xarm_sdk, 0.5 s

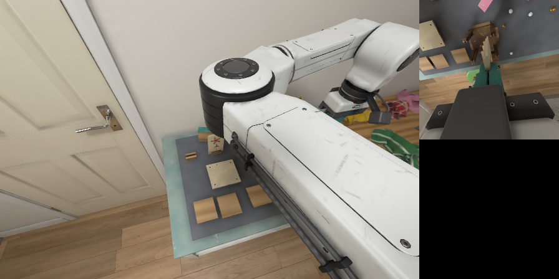R 735 -237 312, 0 0 -100, -4 -100 0, 7. Base. Camera 514 176 680, 58 -15 -80, -26 -97 0
arm.set_servo_cartesian([734.8, -236.6, 311.9, 179.9, 0.2, -2.1])
arm.set_gripper_position(67)
base.move(0.0, 0.0, 0.0)

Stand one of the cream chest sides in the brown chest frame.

arm.set_servo_cartesian([727.4, -256.4, 298.8, 179.9, 0.2, -0.1])
arm.set_gripper_position(2)
base.move(0.1, 0.0, 0.0)
